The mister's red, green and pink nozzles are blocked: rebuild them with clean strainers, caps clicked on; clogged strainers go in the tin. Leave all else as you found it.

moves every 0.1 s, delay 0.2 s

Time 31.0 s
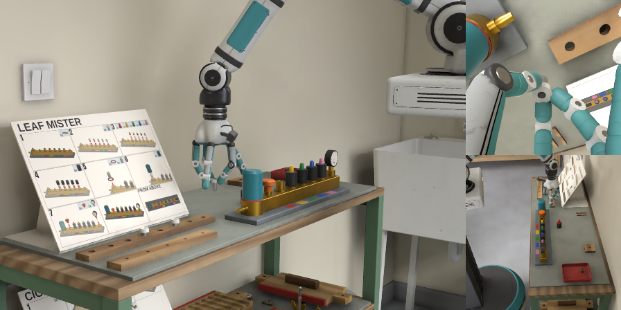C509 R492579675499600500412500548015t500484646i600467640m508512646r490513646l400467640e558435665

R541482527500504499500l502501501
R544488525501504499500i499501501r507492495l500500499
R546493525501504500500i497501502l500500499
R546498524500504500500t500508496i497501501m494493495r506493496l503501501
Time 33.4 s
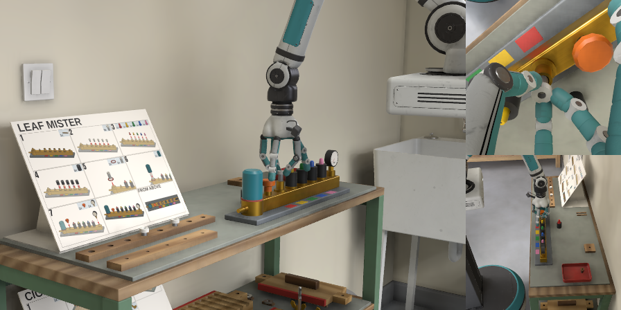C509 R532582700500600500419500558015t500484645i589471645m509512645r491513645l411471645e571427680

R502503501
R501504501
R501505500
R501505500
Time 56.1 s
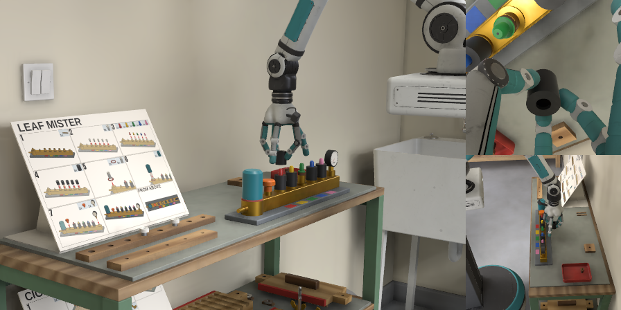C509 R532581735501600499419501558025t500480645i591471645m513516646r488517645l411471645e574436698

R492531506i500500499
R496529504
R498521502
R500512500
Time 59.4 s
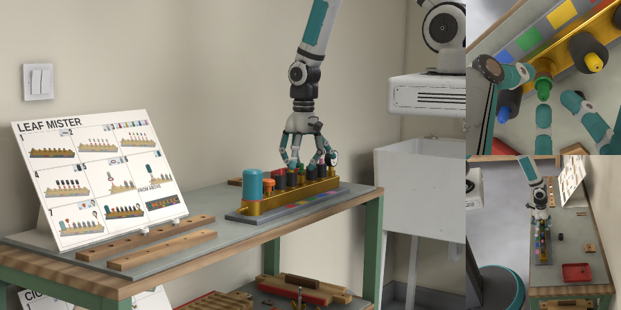C509 R548582723500600500419500559037t500474647i612464629m516522647r485521647l388463629e581427694

hold
R501499500
Rt500502500m499499500r501498500
Rt500506500m497496500r503496500
Rr503496500
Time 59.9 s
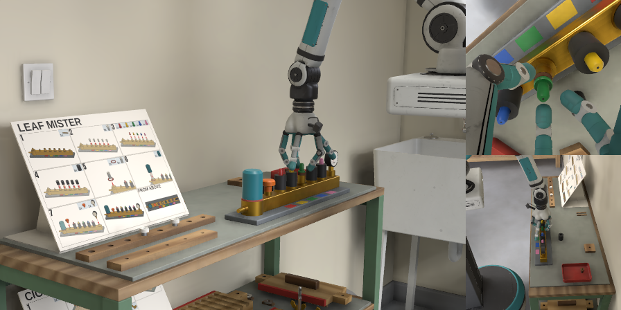C509 R548582723500600500419500559035t500475647i613464629m515521647r485521647l388463629e580427694

Rt500506500m497496500r503495500
Rt500506500m497496500r503495500
Rt500506500m497496500r503495500
Rt500506500m497496500r503495500
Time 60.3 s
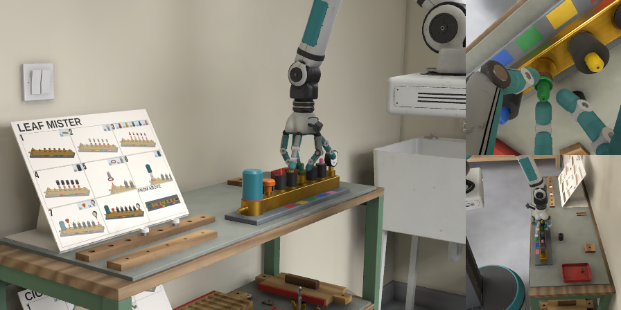C509 R548582723500600500419500559021t500483647i613464629m512516647r489515647l388463629e580427694

Rt500506500m497495500r504495500
Rt500505500m497495500r504495500
Rm496495499r503496499
Rt500503498m498498498r502497498
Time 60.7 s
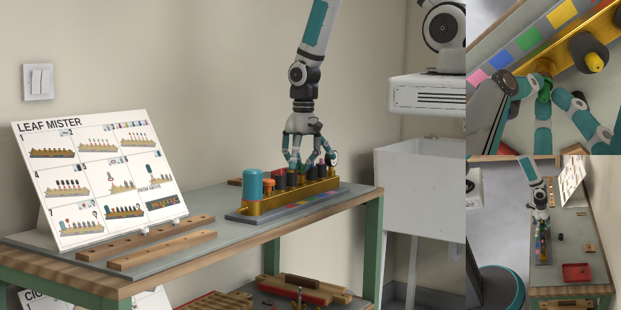C509 R548582723500600500419500559010t500488648i613464629m509512647r492511648l388463629e580427694

Rt500507496i497501503m497496497r504495496l503501503
R501498499t500511493i494502505m496494495r505493494l506502505
R500491500i494502505m495493495r506492494l506502505
R498484502t500511493i494502505l506502505
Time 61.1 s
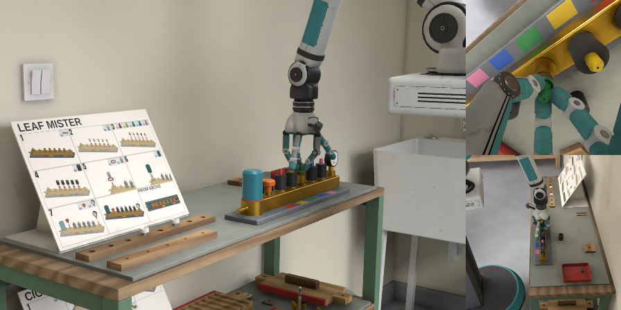C509 R548581723500600500419500559008t500490646i609465633m508511646r493510647l391465633e581427694

R490483508i494502505m494493495l506502505
R480486515i494502505r506491495l506502504
R472497521i494502504l506502504
R468510525i494502504m495492495r506491494l506502504
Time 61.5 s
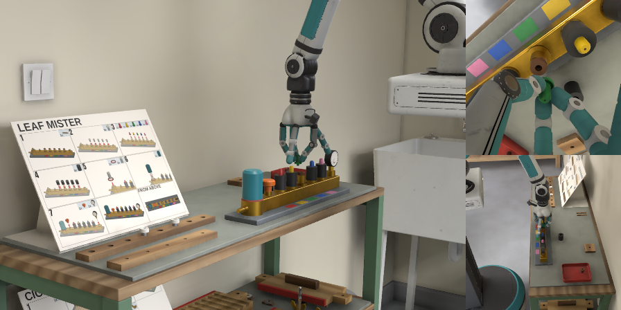C509 R544575726500600500419500559008t500490646i603467638m508511646r493510647l397467637e582424692

R468522525i495501503l507502504
R472529521t500511494i495502503l507502504
R481531515t500512493m494491494r507490493l507502504
R489529509i496501502l506502503
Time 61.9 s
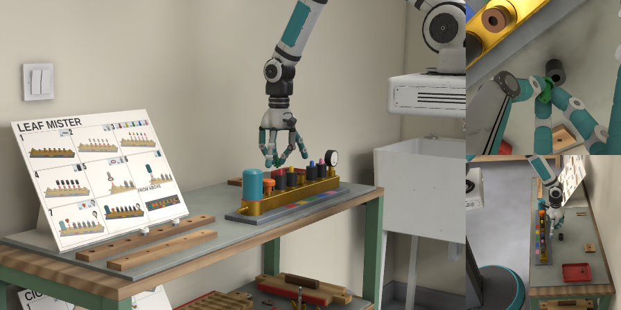C509 R529584737501600500419501559007t500490646i596469642m508511646r493510647l405469642e573437699

R496521504i497501502
R500511500i497501501
R501504499
hold
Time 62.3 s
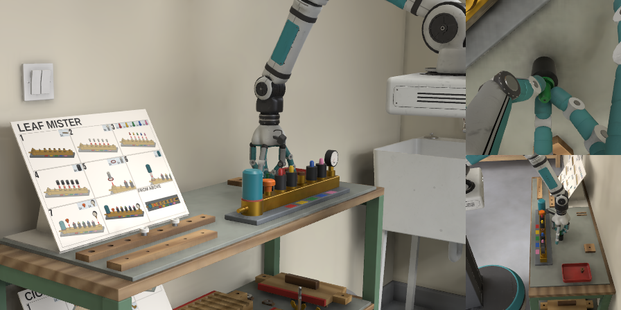C509 R526594739500600500419500559007t500490646i592470644m508511646r493510646l411471645e569446702

Ri498500501
hold
Rt500509495m495494496r505493495
Rt500503499i501500500m498498499r502497499
R501498500t500499500i501500499m501500500r500501500
Ri501500499m501501500
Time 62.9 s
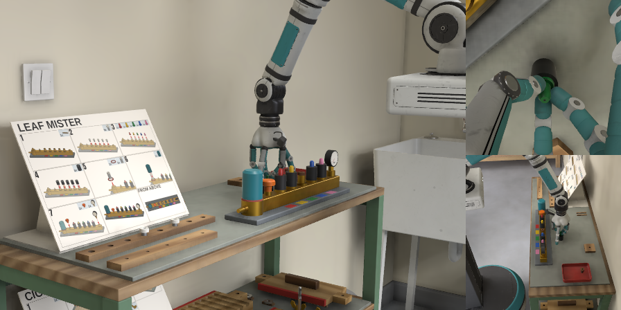C509 R526594739500600500419500559008t500489647i590471645m508511646r493510647l411471645e569446702

Rt500500499r500501499
Rt500499499r499501499
Rt500497500m502502500r498502500
Rt500492500i508498496m504506500r496505500l492497496
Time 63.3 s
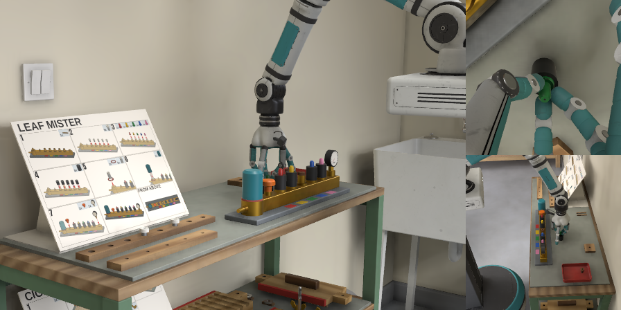C509 R526594739500600500419500559011t500488646i591471644m509512646r492512646l411471645e569446702

Rt500490500i512496493m505508500r495507500l485495491
R501498500i513496492m504506500l484495490
R501495500i512496491m502503500l486496490
R502486499i510497492l490497493
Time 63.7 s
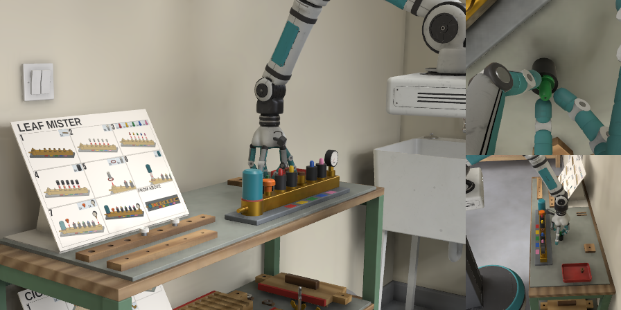C509 R526594739500600500419500559028t500478646i601467638m514518646r487517646l399467638e569446702

R504476498i508497494l493498494
R514469490
R526467481i503499498
R536474474
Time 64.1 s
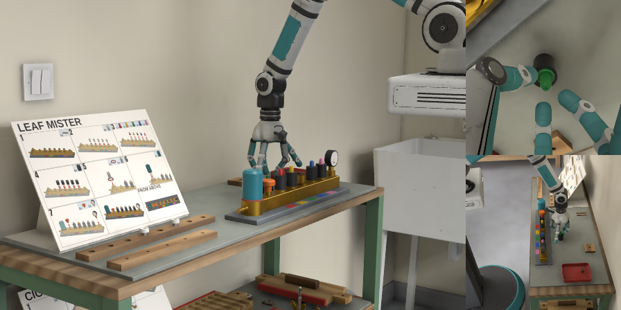C509 R529585737500600500419500559030t500477646i612464630m514519646r486519646l389464630e573438699

R540486471
R536502474
R528515480
R516520488l499500500
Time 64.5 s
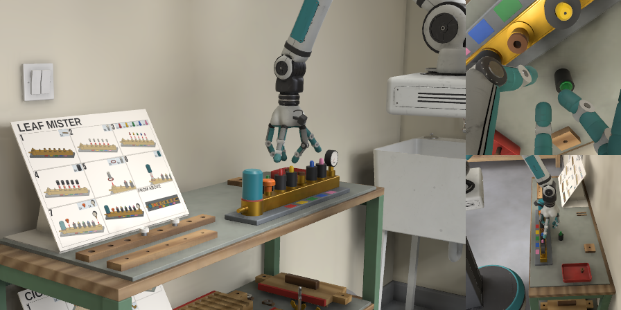C509 R543578727499600500419499559030t500477646i612464630m514519646r486519646l388464629e581426693

R506518496
R502511499
hold
hold
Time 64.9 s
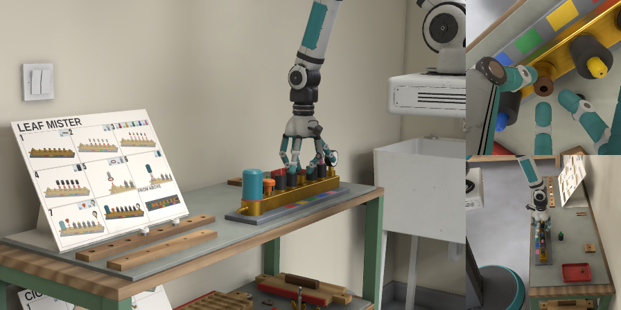C509 R548586723500600500419500559030t500477646i612464630m514519646r486519646l387464629e578430696

R501499500
hold
hold
R501500500t500501500m499499500r501499500
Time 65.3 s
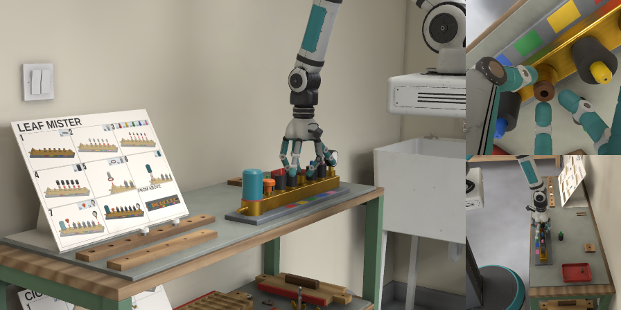C509 R548586723500600500419500559030t500477646i612464630m514519646r486519646l387464629e578430696

R501501500t500505500m497497500r503496500
Rt500504500m495494500
Rt500504500m497496500r503496500
Rt500504500m497496500r503496500
Rt500504500m497496500r503496500
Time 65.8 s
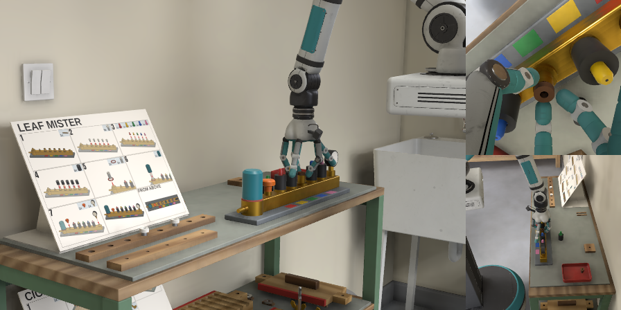C509 R548587723500600500419500559022t500481646i612464630m511516647r489516646l387464629e578430696

Rt500500499m500499500r500499500
Rt500504497i499500500m498496497r502496497l502500502
Rt500510494i497501503m495493494r505493494l505501504
R501498499t500512493i494502505m494492494r506492494l506502505
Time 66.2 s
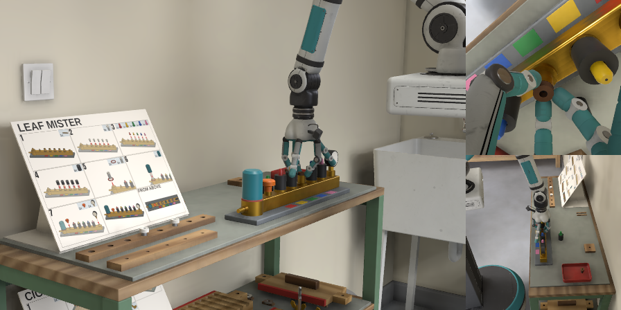C509 R548586723500600500419500559018t500482646i612464630m510514647r490514647l387464629e578430696

R501489499i494502505l506502505
R501479501t500511494i494502505l506502505
R502470507i494502504l506502505
R502465516i496501503l506502504
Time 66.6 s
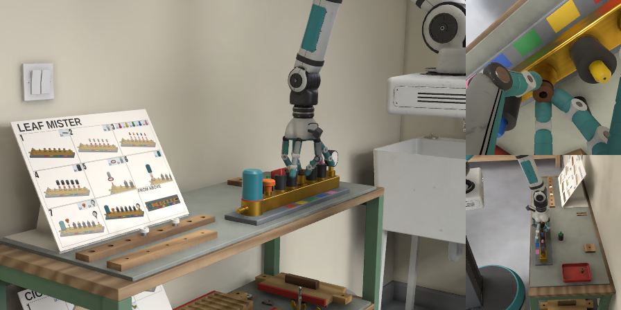C509 R548582723500600500419500559015t500484645i604466637m509513645r491512645l394466635e580427694

R504468529l506502504
R505475541l506502504
R507486548l507502504
R508496551
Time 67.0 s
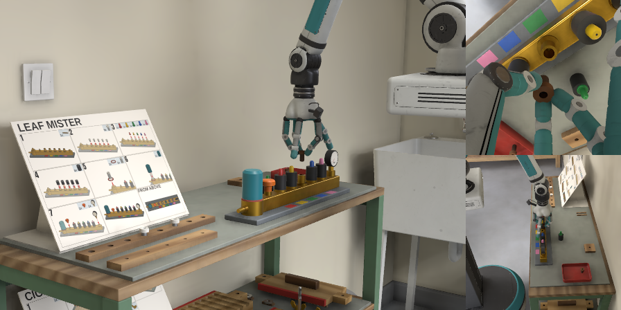C509 R550569735500600500419500559015t500484645i599467640m509513645r491512645l402468641e588421694

R508504551
R509510550m496492496l503501501
R510515548
R510517547l503501501
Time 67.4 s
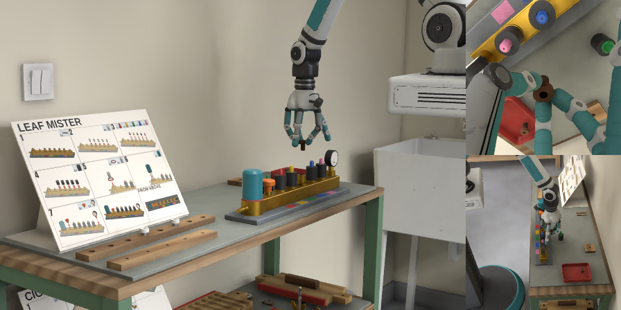C509 R553570757500600499419500559015t500484645i600467640m509513645r491512645l407470644e590428705

R510518547
R511519547
R511519546
R511519546m495491495
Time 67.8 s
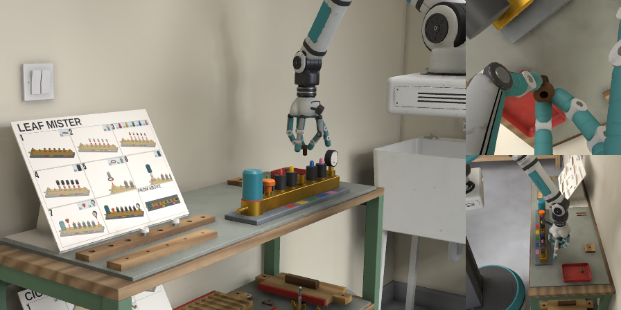C509 R556577776500600499419500559015t500484645i600467640m509513646r491512645l410471645e591442717

R511518544
R510516540
R507512530
R505508519
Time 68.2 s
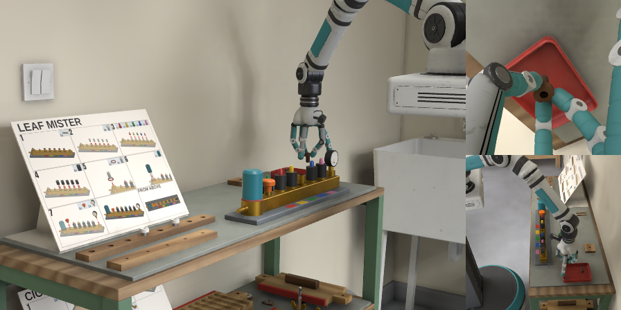C509 R561586796500600499419501559015t500484645i600467640m509513646r491512645l410471645e593458728

R502503509
hold
hold
hold
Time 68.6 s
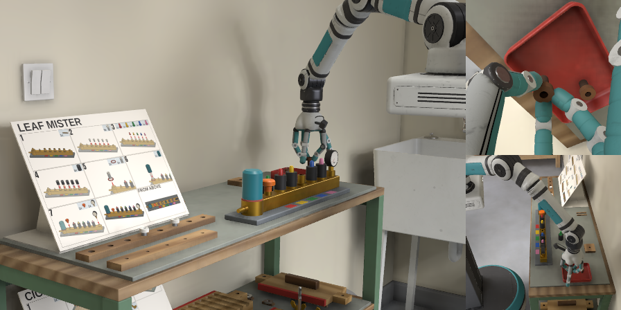C509 R563589804500600500419500559015t500484645i600467640m509513646r491512645l410471645e594464730

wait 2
R500498498r504493496
hold
R500498498
hold
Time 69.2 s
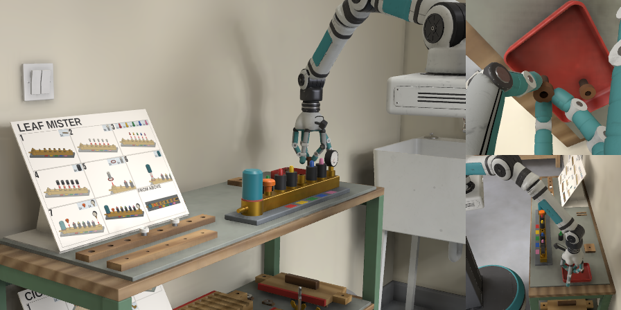C509 R562589804500600500419500559015t500484645i600467640m509513646r491512645l410471645e594464730

hold
R500506496
R499515494m496490494
R499520494
R500520497
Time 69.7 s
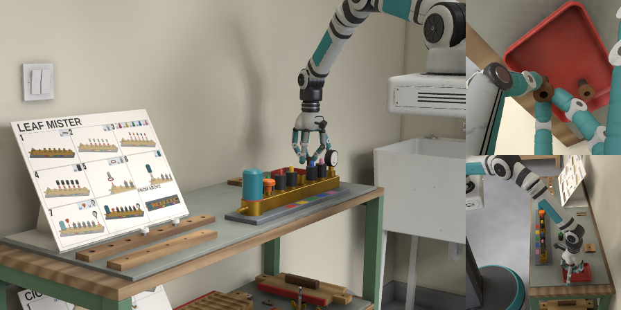C509 R562593803500600500419500559015t500484645i600467640m509513646r491512645l410471645e593465730

R500515498
R501508499
R501502499
hold
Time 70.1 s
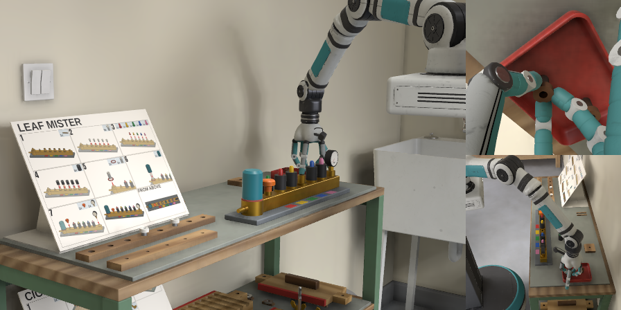C509 R562600802500600500419500559015t500484645i600467640m509512645r491512645l410471645e593470731

R500499498
hold
Rt500508496m496494496r502494497
Rt500503499m499498499r501498499
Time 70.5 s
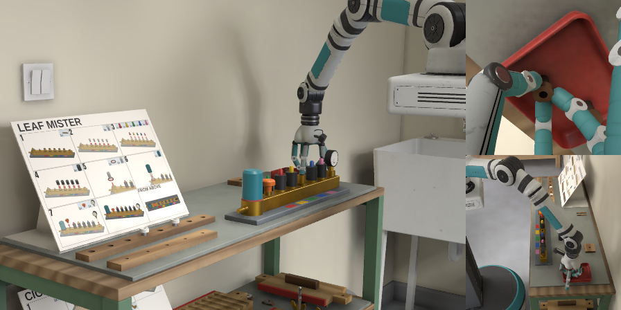C509 R562600802500600500419500559015t500484645i600467640m509512645r491512645l410471645e593470731

R501498499t500499500m501500500r500501500
Rm501500500r500501500
R500498499m501500500
Rt500500499m500501500r499501500
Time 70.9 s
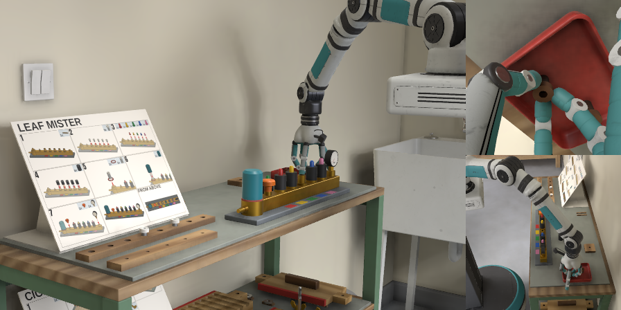C509 R562600802500600500419500559018t500482646i600467640m510513646r491514646l410471645e593470731

Rt500497500m502503500r498503500
R501498499t500496500r498503500
R501495499t500497500i502500499m502503500r498503500l497499499
R501487499i506498495r498502500l488496494
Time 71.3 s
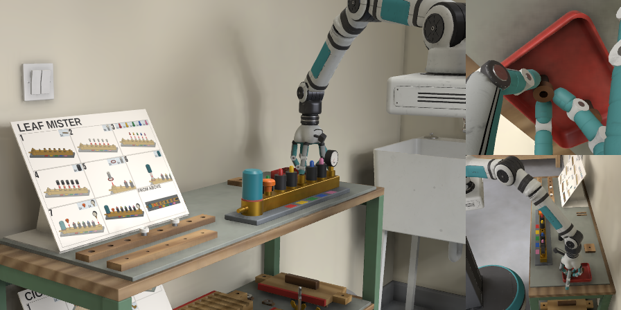C509 R562600802500600500419500559022t500480646i600467640m511515646r490515646l410471645e593470731

R500480497t500499501i508497493m501502501r498502501l487496492
R495480490i506498495l487496491
R489485481i506498495m501502501l489497492
R481489469i511497490l490497492
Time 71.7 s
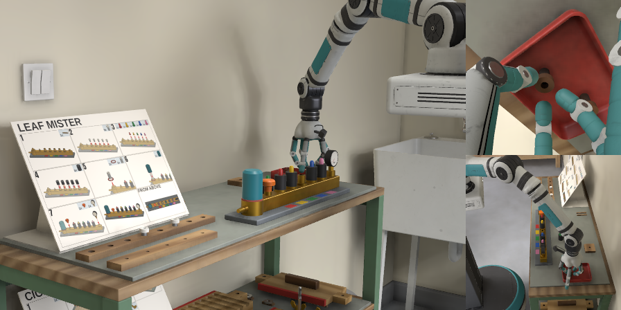C509 R561593801500600500419500559028t500477646i603466638m513518646r487518646l398467638e593464729

R476491459r499501500
R473492455t500499500i509497492
R472494454l497499497
R472495453i504499496
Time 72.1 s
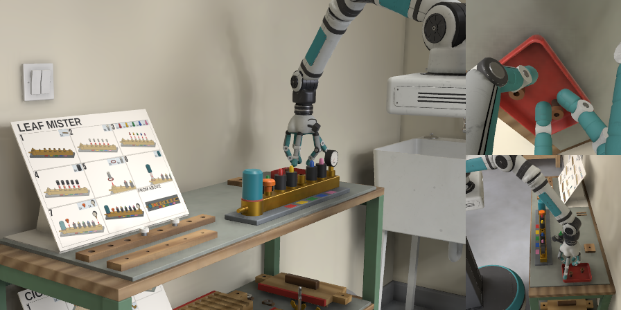C509 R551589785500600500419500559030t500477647i609465633m514519647r486519646l390465632e587454722

R473495453
R473495454i501500499
R472496454i502499498
R472498454
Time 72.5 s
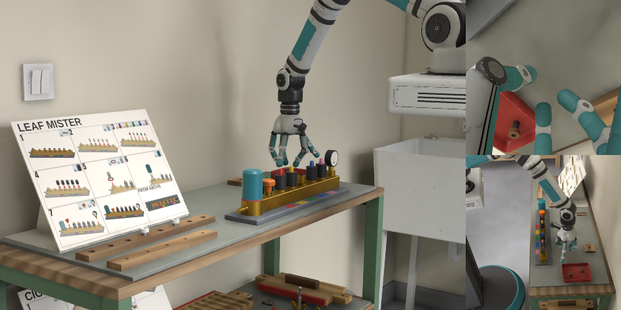C509 R540588767500600500419500559031t500476647i611464631m514519647r486519646l389464631e579446713

R473499454
R473500454
R472501454
R471501455
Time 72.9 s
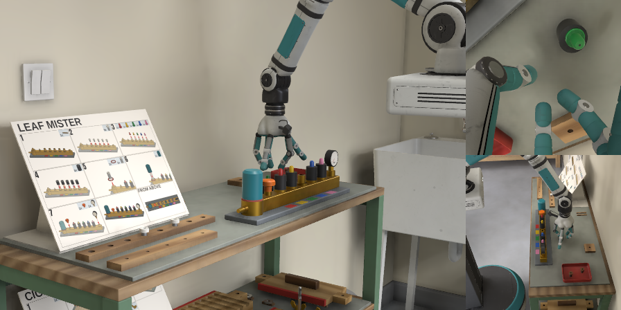C509 R526587744500600500419500559031t500476647i612464630m514519647r486519646l389464631e571443703

R471500455
R472500455
R472501455
R471501455
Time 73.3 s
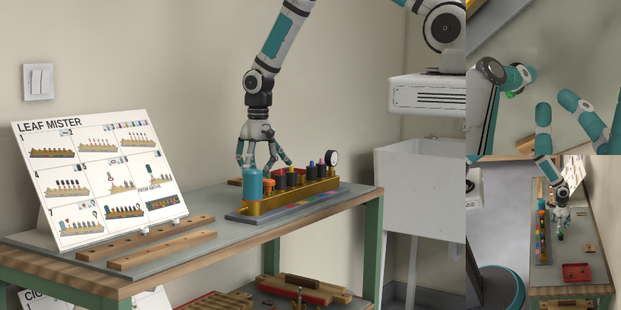C509 R514588726500600501419500559031t500476647i612464630m514519647r486519646l389464631e563442692

R471501456
R472501456
R472501455
R473501455
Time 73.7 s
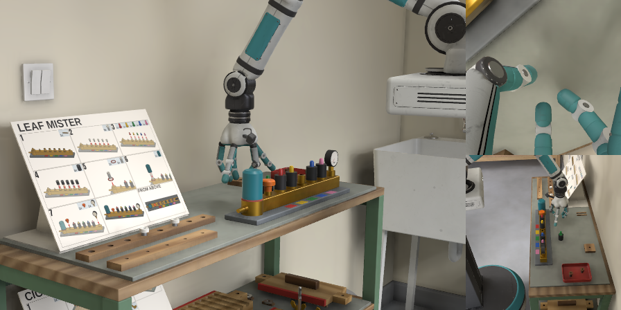C509 R501589706500600501419500559031t500476647i612464630m514519647r486519646l389464631e556444681

R474501455
R476501454
R477501453
R477500452
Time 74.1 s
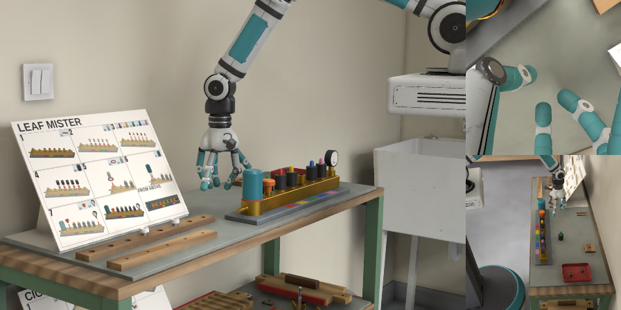C509 R489590686500600501419500559031t500476647i612464630m514519647r486519646l389464631e551448669

R478500452
R478500452
R478501453
R479501454
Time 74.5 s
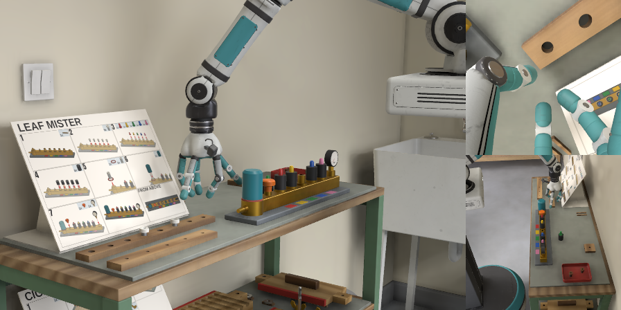C509 R478590664500600501419500559031t500476647i612464630m514519647r486519646l389464631e547453657

R481500457
R486500468
R492500480
R497499491
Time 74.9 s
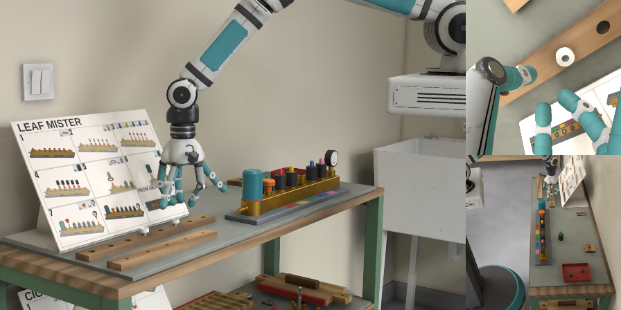C509 R469591643500600501419500559031t500476647i612464630m514519647r486519646l389464631e544459647

R500498497
hold
hold
hold
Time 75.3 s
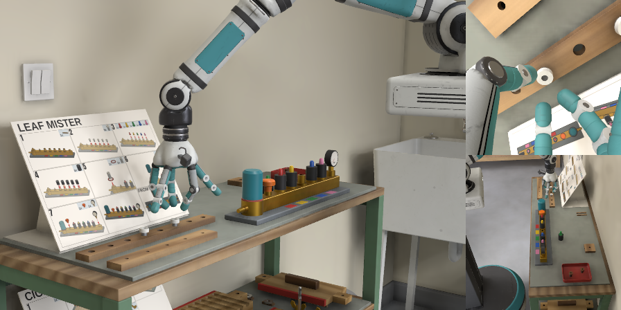C509 R468591641500600500419500559031t500476647i612464630m514519647r486519646l389464631e544460646

hold
hold
R502499502
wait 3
R500508501
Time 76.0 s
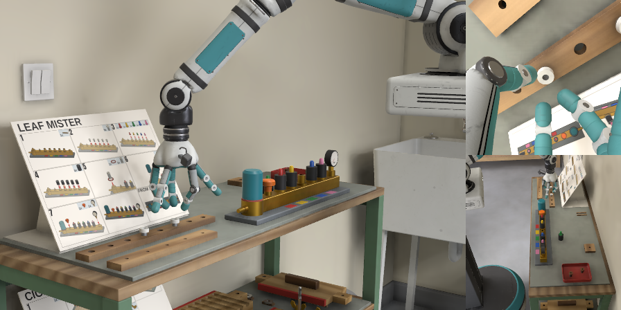C509 R468591641500600500419500559031t500476647i612464630m514519647r486519646l389464631e544460646

R498517502
R499520502
R500516501
R502508501
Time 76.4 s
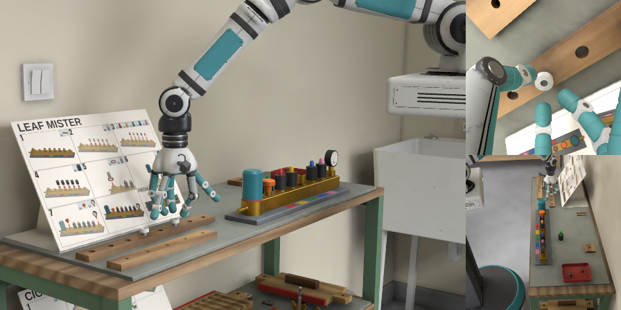C509 R467597642500600500419500559031t500476647i612464630m514519647r486519646l389464631e542465646

R502501500
R502499500
hold
hold
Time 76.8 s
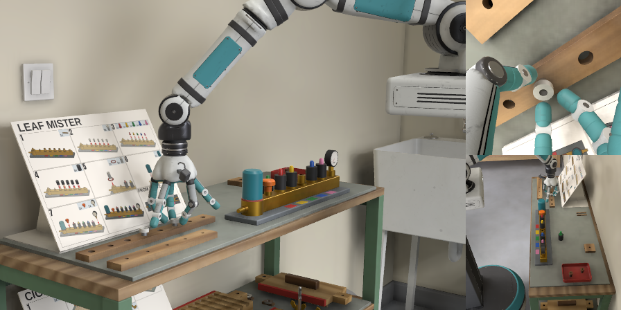C509 R467600642500600500419500559031t500476647i612464630m514519647r486519646l389464631e541467646

R501500501t500504500i501500499m498497500r502498500l499499498
R501501500t500505500m497495500r504495500
Rt500505500m497495500r503496500
Rt500505500m496495500r503496500l497499497
Rt500505500r503496500
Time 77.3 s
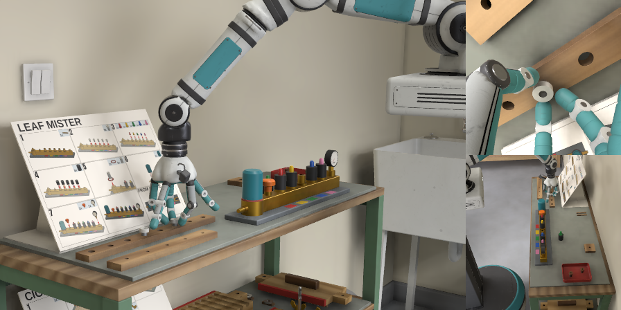C509 R467601642500600500419500559022t500481647i611464631m511515647r489516647l391464633e541468646

Rt500502499m498498499r501498499
Rt500506496i500500499m496495496r503495497l498500498
Rt500510493i497501503m494491493r505492494l501501501
Rt500512493i494502505m493491494r507491494l504502504
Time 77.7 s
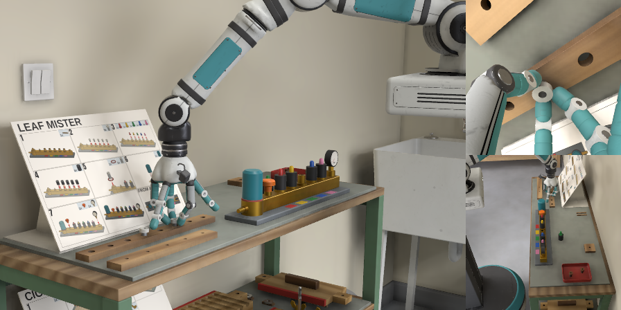C509 R467600642500600500419500559017t500483647i611464631m509513647r490514647l391464632e541468646

R502497501i494502505m494492495l505502504
R502488501i494502504l505501504
R502479502i494502504r505491495l504501503
R507473511i495501503l504501503
